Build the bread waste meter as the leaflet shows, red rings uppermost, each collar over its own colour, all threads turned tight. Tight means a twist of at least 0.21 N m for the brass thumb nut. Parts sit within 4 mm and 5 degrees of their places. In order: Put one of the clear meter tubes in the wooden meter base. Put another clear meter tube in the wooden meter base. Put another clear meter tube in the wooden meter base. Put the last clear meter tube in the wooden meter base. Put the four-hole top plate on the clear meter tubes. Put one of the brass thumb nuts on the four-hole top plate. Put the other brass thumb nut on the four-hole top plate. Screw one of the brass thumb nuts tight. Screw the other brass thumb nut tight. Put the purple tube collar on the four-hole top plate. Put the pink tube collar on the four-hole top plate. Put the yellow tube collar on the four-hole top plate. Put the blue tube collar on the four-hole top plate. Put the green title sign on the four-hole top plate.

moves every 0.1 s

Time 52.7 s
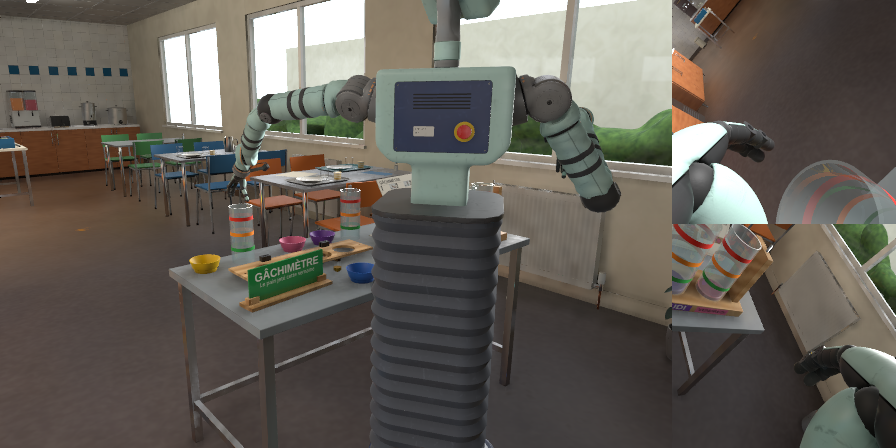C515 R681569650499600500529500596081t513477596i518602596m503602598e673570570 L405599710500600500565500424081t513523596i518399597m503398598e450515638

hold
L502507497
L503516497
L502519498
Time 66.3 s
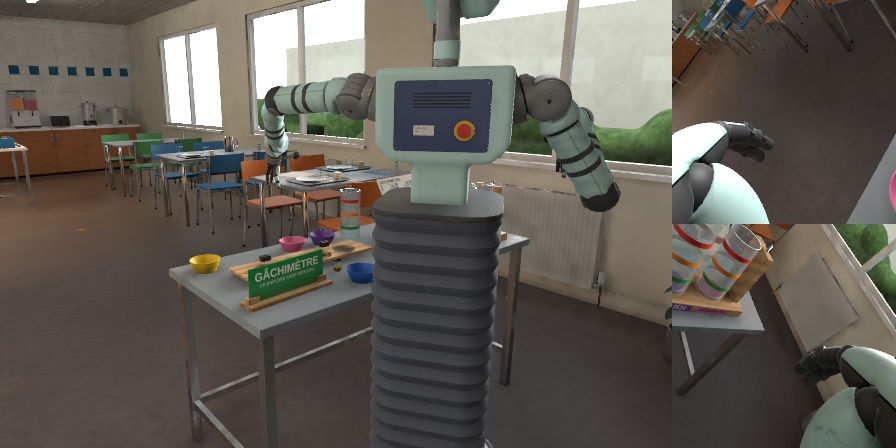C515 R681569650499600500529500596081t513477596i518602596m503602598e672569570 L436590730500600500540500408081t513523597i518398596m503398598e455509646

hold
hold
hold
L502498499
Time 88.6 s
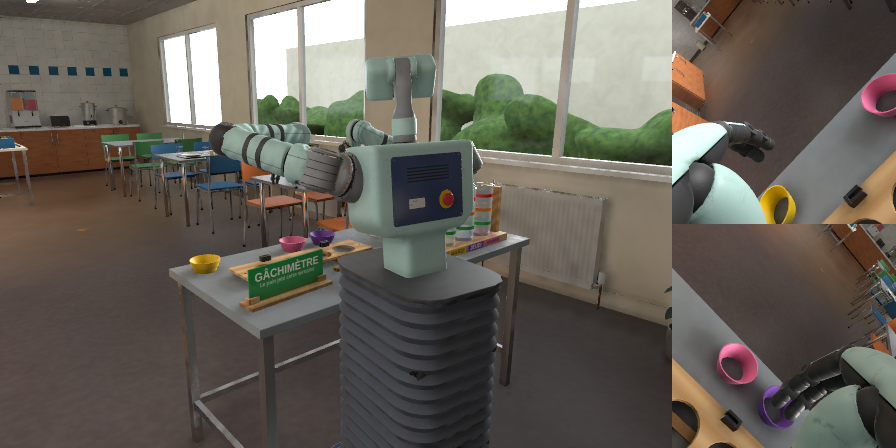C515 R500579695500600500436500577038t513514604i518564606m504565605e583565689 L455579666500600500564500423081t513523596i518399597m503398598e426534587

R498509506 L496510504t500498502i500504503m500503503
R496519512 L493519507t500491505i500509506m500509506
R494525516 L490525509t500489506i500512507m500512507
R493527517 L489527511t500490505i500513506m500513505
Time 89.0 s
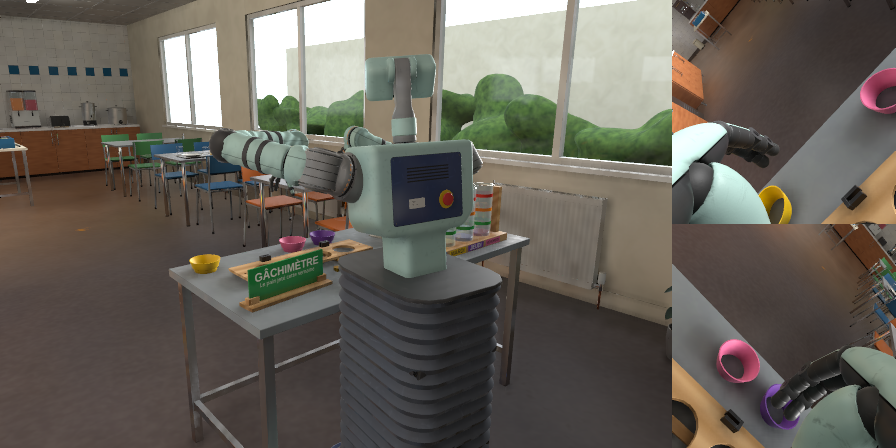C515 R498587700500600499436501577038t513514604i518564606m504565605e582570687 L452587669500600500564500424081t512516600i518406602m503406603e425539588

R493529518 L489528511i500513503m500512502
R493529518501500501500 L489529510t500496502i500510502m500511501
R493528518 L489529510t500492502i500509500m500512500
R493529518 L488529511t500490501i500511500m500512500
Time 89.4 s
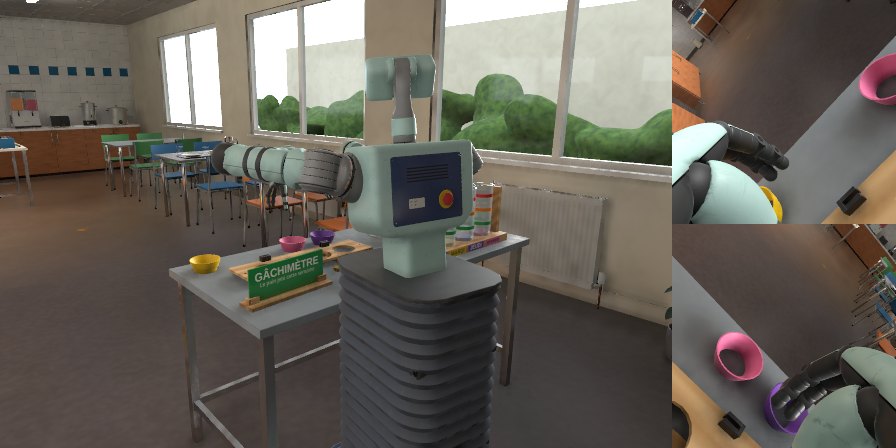C515 R495598708500600499436501577038t513514604i518564606m504565605e580578685 L447599673500600499564499423079t512510603i518419605m503419605e425548590

R493529518 L488529511t500491501i500511500m500512500
R493529518 L488529511t500490500i500511500m500511500
R493528519 L489529511t500489500i500505500m500505500
R493528518 L489528510t500489500i500504500m500504500
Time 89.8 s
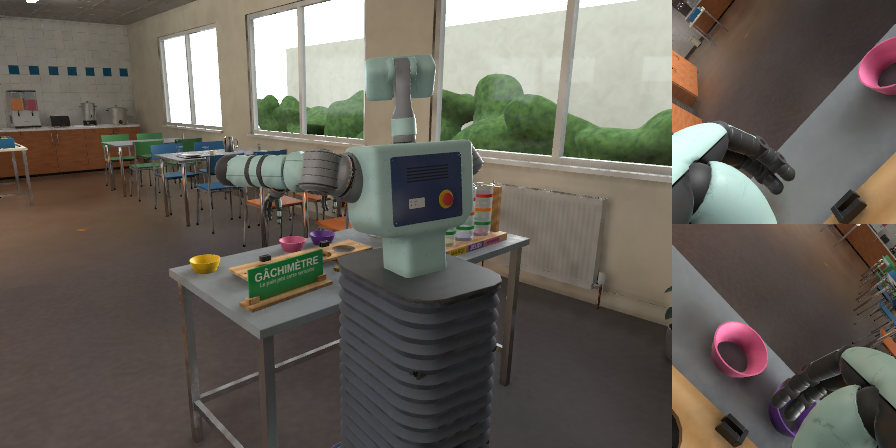C515 R491613718500600499436501577038t513514604i518564606m504565605e577582682 L441614679500600499564499423050t512495605i518433605m503434605e427557593

R493528518 L489528510t500497500i500501500m500501500
R493528518 L488529511t501496500i500506500m500504500
R493528518 L488529511t500499500i500501500m500501500
R493528518 L489528510t500496500
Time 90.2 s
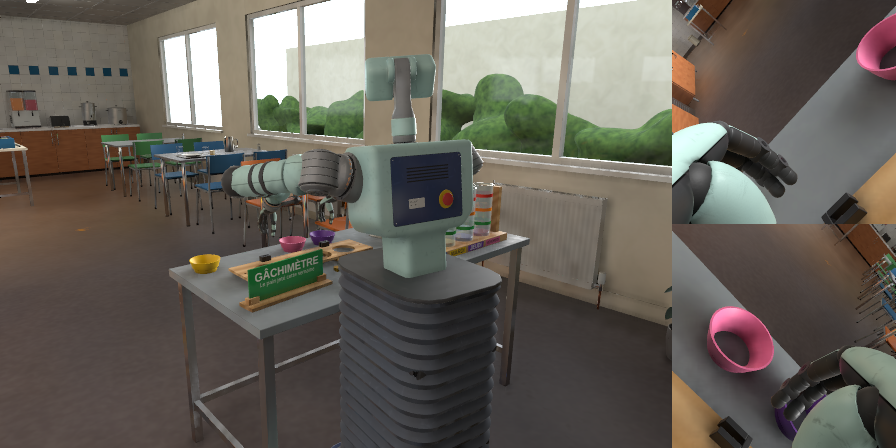C515 R487627726500600499436501577038t513514604i518564606m504565605e571585680 L435627685500600499564499423041t513490605i518437605m503437605e430565596

R494528517 L490528509t500495500i500502500m500501500
R495527514 L492526508t501487498i500508499m500503499
R497523508 L496522504t500499500i500499500m500499500
R499517502 L499517501t500502500
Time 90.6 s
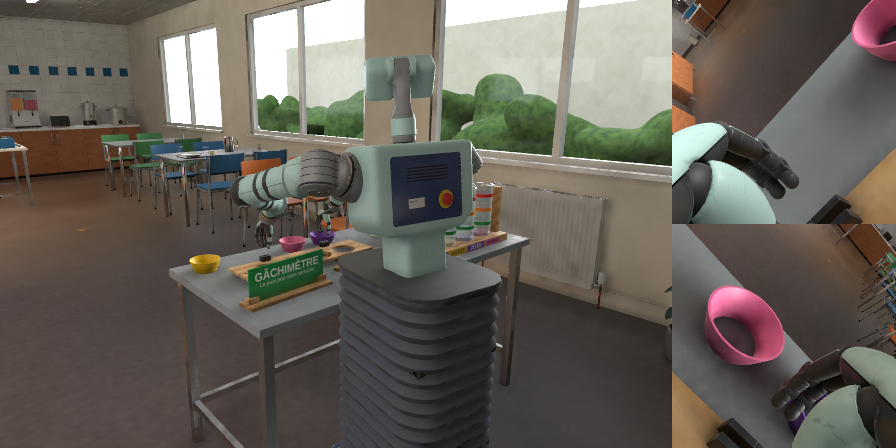C515 R484638732500600499436501577038t513514604i518564606m504565605e562585676 L432638688500600499564499423030t513482604i518441605m504438605e435572599

R501509499 L501509499
Le502499504
L501498499
hold
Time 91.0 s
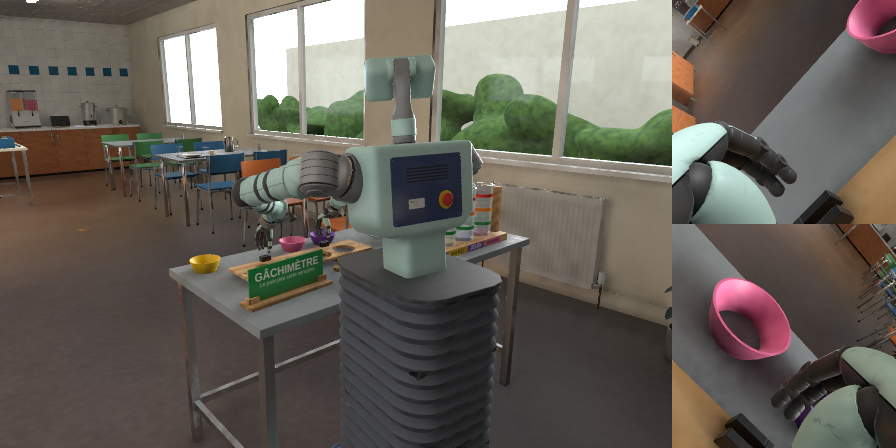C515 R484642733500600500436500577038t513514604i518564606m504565605e562586676 L431642688500600500564500423038t513486604i518436605m503436605e435573600

hold
hold
R501498498
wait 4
R501498498
hold
R501498498 L501498498
hold
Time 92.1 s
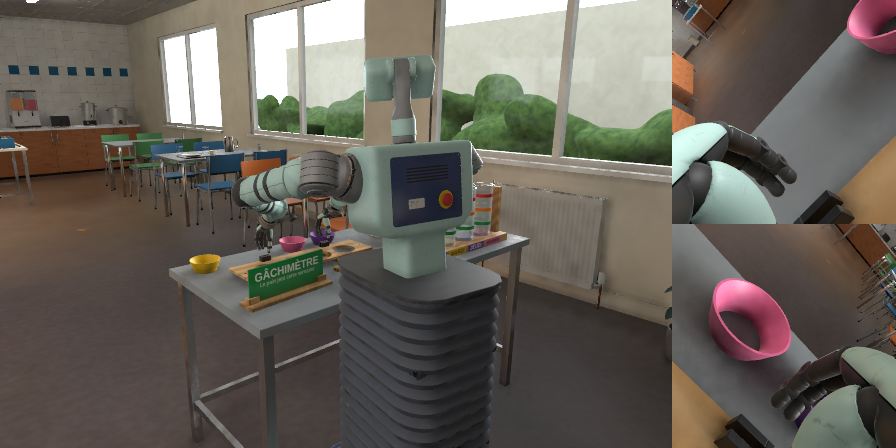C515 R484642732500600500436500577038t513514604i518564606m504565605e562586676 L431642688500600500564500423038t513486604i518435605m503435605e435573600

hold
R502507498 L501507499
R502515498501499500500 L502515499
R501517498 L502518498
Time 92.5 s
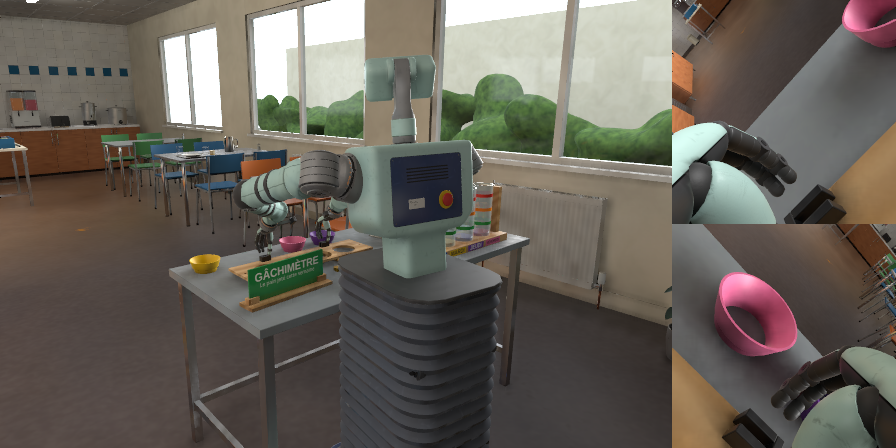C515 R484646732500600500435500576038t513514604i518564606m504565605e561587674 L432646688500600500564500423038t513486604i518435605m503435605e437575600

R502515498 L501515498
R502508498 L501509498
hold
R501498498
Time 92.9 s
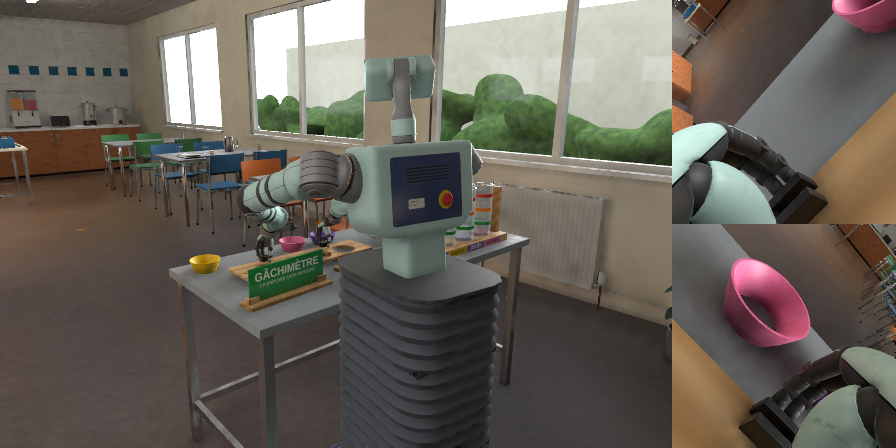C515 R484651732500600500435500576038t513514604i518564606m504565605e558588673 L432651688500600500564500423038t513486604i518435605m503435605e438578601

hold
hold
Rt500503500i500496499m500497500 Lt500497500i500503500m500503500
Rt500509500i500490499m500492500 Lt500491500i500509500m500508500
Rt500512500i500487500m500488500 Lt500488500i500512500m500512500
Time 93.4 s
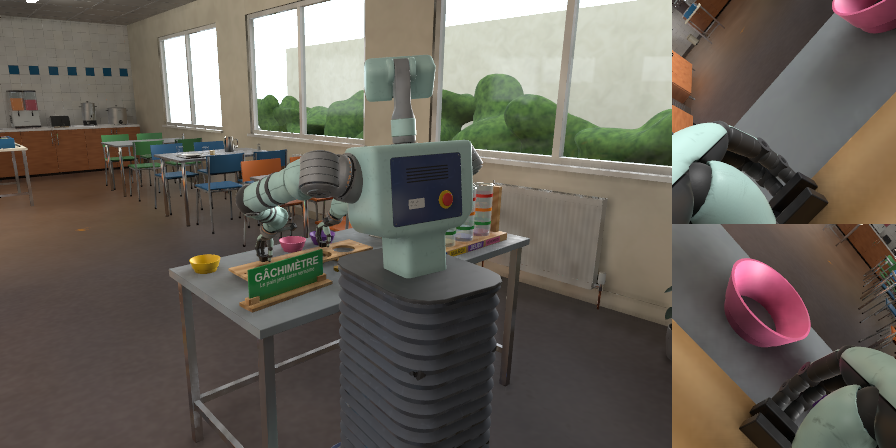C515 R484651732500600501435499576035t513515604i518562605m504563605e558588673 L432651688500600500564500423035t513485604i518437605m503437605e438578601

Rt500511500i500489500m500488500 Lt500488500i500512500m500512500
Rt500502500i500499500m500499500 L501498499t500496499i500504499m500502499
Rt501512496i499494497m500499498 Lt501487496i499508497m500502498
R502498498t503524489i499486493m500495496 Lt503474489i499515493m500506496
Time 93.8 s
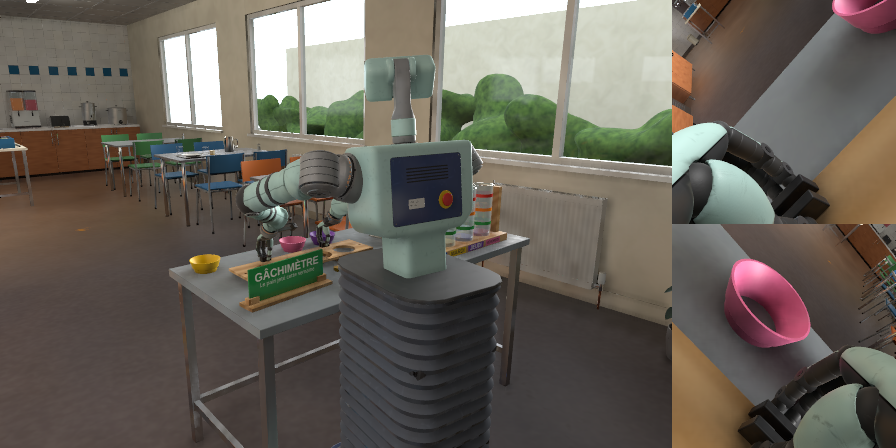C515 R484651732500600501435499576018t513524604i518554605m503555605e558588673 L432651688500600500564500423018t513476604i518446605m503445605e438578601

Rt504530485i499481491m500491495 Lt504469485i499520491m500510495
Rt503528487 Lt504471486
Rt503529486i499479491m501489496 Lt504470486i499522491m501512496
Rt503529487
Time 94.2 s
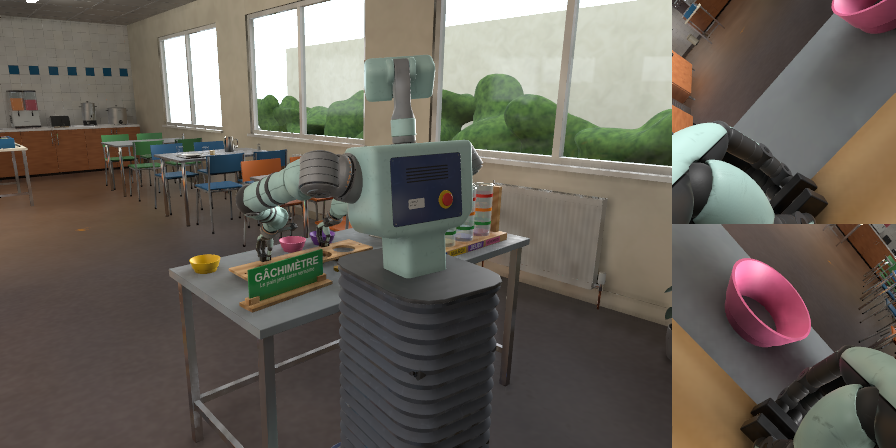C515 R484651732500600501435499576015t512526603i515553604m504554604e558588673 L432651688500600500564500423015t513474604i514447605m503446605e438578601

Lt504470485m501511496
Rt504529486 Lt504469485
R502494498 L501495498
R503480497 L502480497
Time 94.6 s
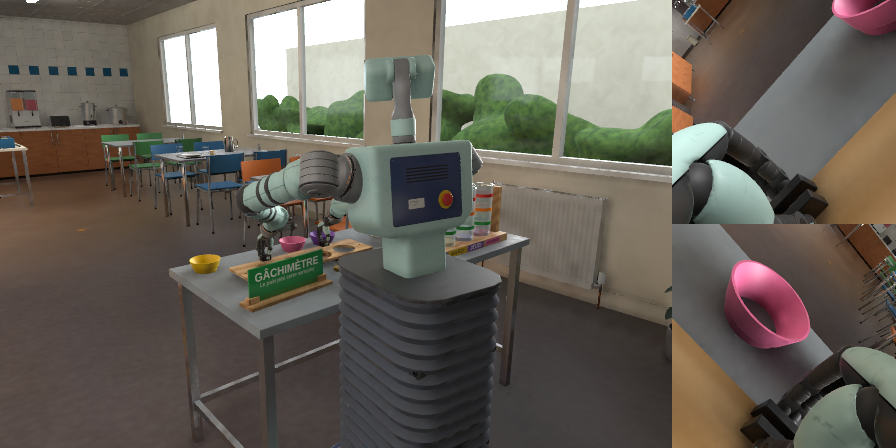C515 R484649732500600501435499576015t512525604i514553604m504554604e559588673 L432649688500600500564500423015t513474604i513447605m504446605e438578600

R505464496499500500500 L504465496499499500500
R510457493498500499500 L508457493498499499500
R513456490e521490513 L511454491e488475496
R513455490498500499500 L512455490498500499500e490474496
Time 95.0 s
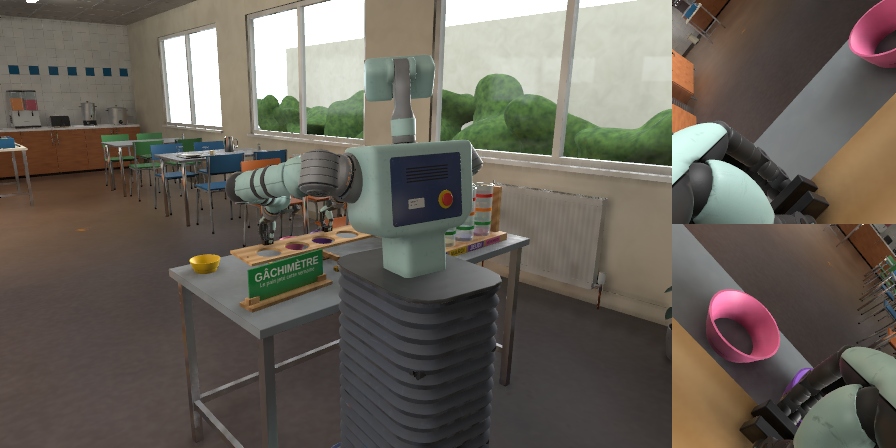C515 R488632729501600499435501576015t513525604i514553604m504553604e569586679 L435631685500600499565499424015t513475604i514447605m504447605e432569597

R513455490498500498500 L512455489498500498500e491475496
R513456490498501498500 L512456489497500498500t503468484i503521491e493476497
R513456490497501498500t503531486i503480492m500491497 L512455490497500498500e496476499
R513455490497500498500 L512455490e497475499
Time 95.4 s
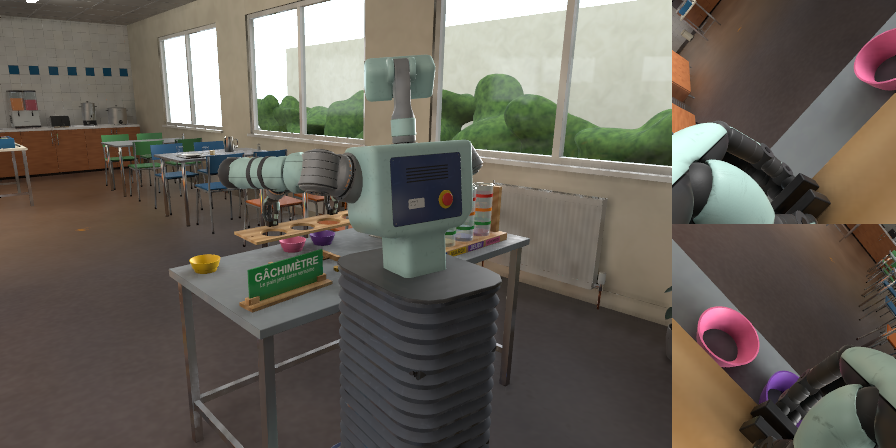C515 R494613725503600497435504576015t513525604i516553604m504553604e576581683 L441613681503600496564495424016t514475604i518447605m504447605e428558595

R513455489498500498500 L513455490498500498500t501468484i499520491
R512455489498500498500 L514456490497500498500
R512455489497500498500t502531485i499482492 L514455490497500498500
R512455490 L513455490498500498500
